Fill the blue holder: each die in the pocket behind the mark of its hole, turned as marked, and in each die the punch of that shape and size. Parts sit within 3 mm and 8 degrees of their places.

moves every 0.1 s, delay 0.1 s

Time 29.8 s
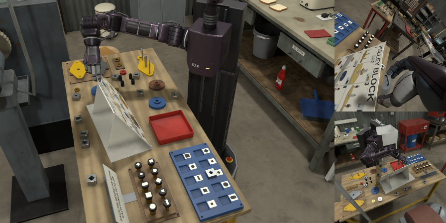C541 R427677516500600500507500400046t512510605i520569606m505569606r492534555l482533550e434659600

R456504539500503501500e500508521
R458510539501503500500
R461518539501503500500
R465525539500503500500
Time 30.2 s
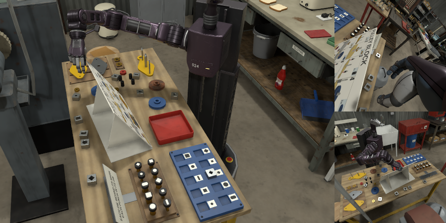C541 R411678530500600499503499400046t512510605i520569606m505569606r492534555l482533550e434661608

R470532538500503501500
R474538537501504501500
R480542534
R484546532500503500500
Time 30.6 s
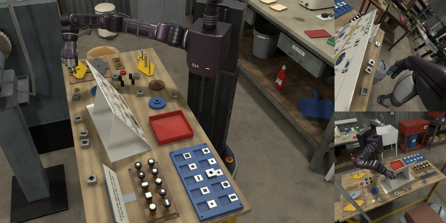C541 R395690547500600500498500400046t512510605i520569606m505569606r492534555l482533550e434669617

R486548532500503500500
R486548532500503500500
R486548531500503500500
R486549531
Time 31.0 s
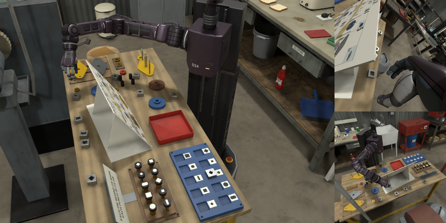C541 R389709559500600500495500400046t512510605i520569606m505569606r492534555l482533550e437676626

R486548531500502501500
R487549530500503501500
R489548525
R492544519500502500500
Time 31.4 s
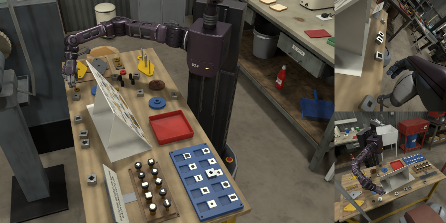C541 R383728572500600500491500400046t512510605i520569606m505569606r492534555l482533550e438679630

R495535511
R498524505
R501512501
hold
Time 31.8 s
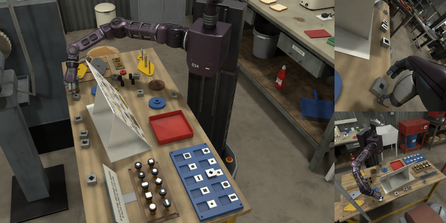C541 R380742577500600499490500401046t512510605i520569606m505569606r492534555l482533550e437680628

hold
R501499500
hold
hold
R499505495501500500500
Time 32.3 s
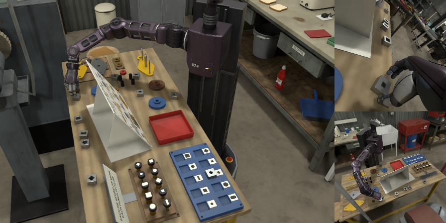C541 R380744577500600499489499401046t512510605i520569606m505569606r492534555l482533550e437680627

R498511492
R498515492
R499514496500501501500
R501508499
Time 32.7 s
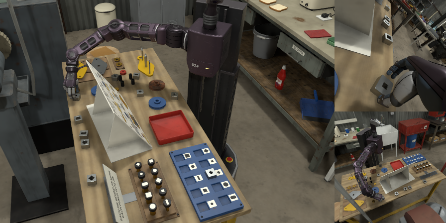C541 R379749575500600500489500401046t512510605i520569606m505569606r492534555l482533550e436680623

R502502500
hold
hold
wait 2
R502499499
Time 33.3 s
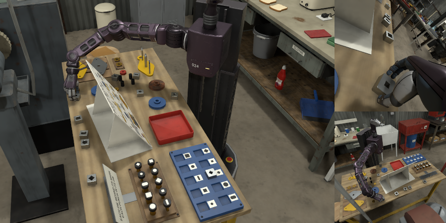C541 R379751575500600500489500401046t512510605i520569606m505569606r492534555l482533550e435681622

R502499498
hold
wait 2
Rt500505500i500495500m500494500
hold
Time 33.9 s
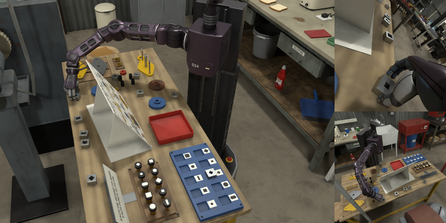C541 R379751575500600500489500401046t512510605i520569606m505569606r492534555l482533550e435681622

Rm500494500
Rt500499500i500493500m500494500
Ri500493500m500494500
Rt500499500i500493500m500494500
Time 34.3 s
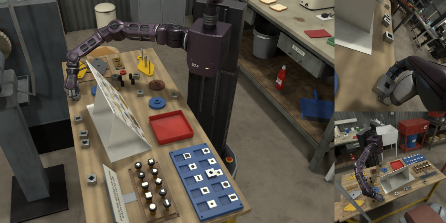C541 R379751575500600500489500401037t512513605i520563606m505562606r492534555l482533550e435681622

Ri500492499m500499499
Rt501507499i500496499m500497499
Rt501517497i499493498m500494497r500500498l501501499
Rt502526494i498490497m500489496l501500498
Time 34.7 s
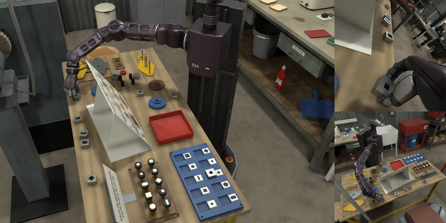C541 R379750575500600500489500401034t512511605i520557606m505558605r492534555l482533550e435681622

Rt502526494i498488496r500500497
Rt502526494i498486496m499488496l500500498
Rr499500498l500500498
Rt502526493r499500498
Rr500500498l500500498
hold
R502493499r500500498l500501498
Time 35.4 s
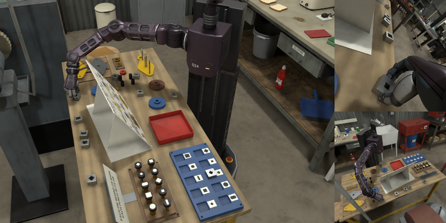C541 R379751575500600500489500401031t512514605i519557606m505557605r492534551l482533546e435681622

R502484499
R502471498500499500500
R505459495500498500500m500488495r500501498l500501499
R508451488500498500500
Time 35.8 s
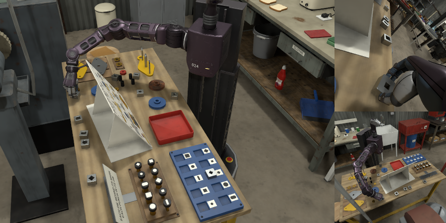C541 R379745574500600500489500401031t512514604i519557606m505557605r492534549l482534544e436680625

R513448480500498500500
R517450471500498501500
R520453465500497501500
R521456461499497500500
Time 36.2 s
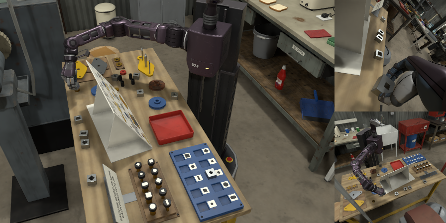C541 R383726567499600500492500400031t512514604i520557606m505557605r492535548l482535543e437678628

R522457460499497500500
R522457460499497500500
R522457461500497501500
R523457461499497501500
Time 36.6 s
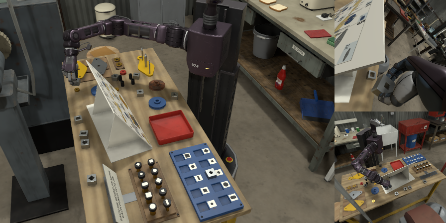C541 R391710552498600499496499400031t512514604i520557606m505557605r492535548l482535543e436675623

R524458462499497501500
R525458462499497500500
R527459463499497500500
R532461466499497501500
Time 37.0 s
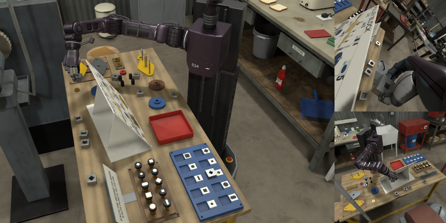C541 R399695539497600498499498400031t512514604i520557606m505557605r492535548l482535543e434670614

R538465470499496501500
R542472478499496501500
R545483488
R548495493499497500500
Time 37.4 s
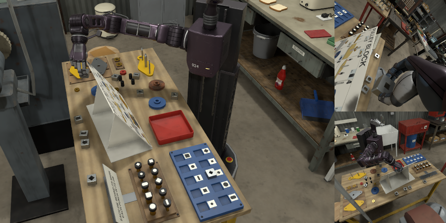C541 R414680525496600497505497400031t512514604i520557606m505557605r492535548l482535543e433664606

R552505492499497500500e501498507
R555513487499496500500e500500501
R556517482499496500500e500498494
R554521478500496500500
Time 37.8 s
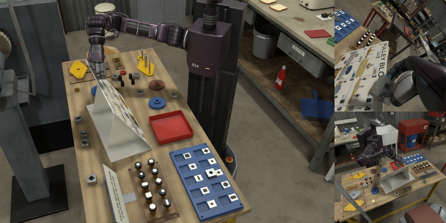C541 R433681522495600496509496400031t512514604i520557606m505557605r492535548l482535543e433663607

R551522475499497500500
R550524473499497500500
R550524472499496500500
R549524472499496500500
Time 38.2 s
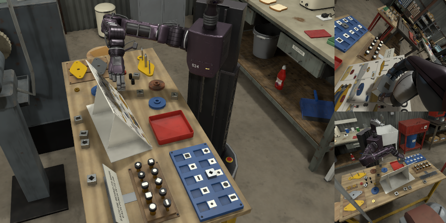C541 R454690512495600495513496401031t512514604i520557606m505557605r492535548l482535543e433662599

R549525472499496501500
R548524472499497501500e507497458
R548524472499497500500e510497456
R549524471499497500500
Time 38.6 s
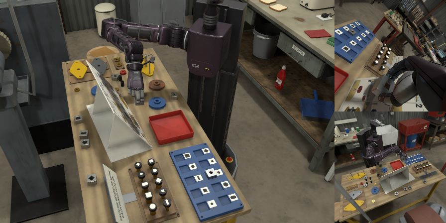C541 R472699501494600494518495402031t512514604i520557606m505557605r492535548l482535543e435661584

R548525472498496500500
R548525472498496501500
R548525471499497501500
R548524471499497501500e528508452
